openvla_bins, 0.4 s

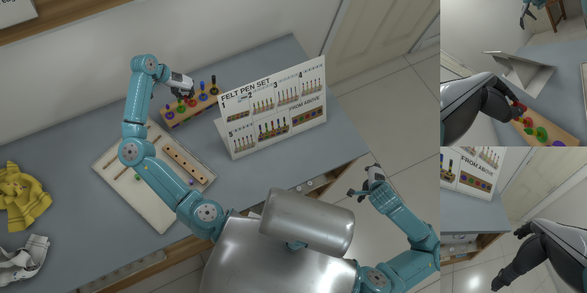R 498 130 1295, -1 38 93, 39 -85 35, 96, tips 15 -12 123, 21 106 124, 4 106 125. L -126 -181 1364, 5 39 92, -99 11 0, 3, tips 15 -34 124, 16 -59 125, 6 -45 63. Base. Camera 1384, 0 -38 -93

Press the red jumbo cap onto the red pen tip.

128 128 128 128 128 128 255 128 128 128 128 128 128 128 128 128 138 97 147 129 121 113 0 128 128 128 128 128 128 128 128 128 128 128 128
